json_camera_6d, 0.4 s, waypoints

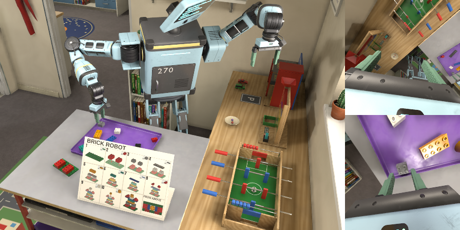R -436 21 1856, -3 80 60, -41 54 -73, 44. L 447 -256 1502, -3 81 59, -97 12 -21, 110. Base. Camera 1175, 3 -81 -59
{"right": {"position": [-0.436, 0.021, 1.856], "rotation": [0.910, 0.270, -0.316, -0.414, 0.537, -0.735], "gripper": 0.044}, "left": {"position": [0.447, -0.256, 1.502], "rotation": [0.243, 0.575, -0.781, -0.970, 0.122, -0.212], "gripper": 0.110}, "base": [0.000, 0.000, 0.000]}

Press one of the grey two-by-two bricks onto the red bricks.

{"right": {"position": [-0.435, 0.027, 1.863], "rotation": [0.924, 0.251, -0.290, -0.382, 0.546, -0.746], "gripper": 0.044}, "left": {"position": [0.446, -0.256, 1.501], "rotation": [0.243, 0.575, -0.782, -0.970, 0.122, -0.211], "gripper": 0.110}, "base": [0.000, 0.000, 0.000]}
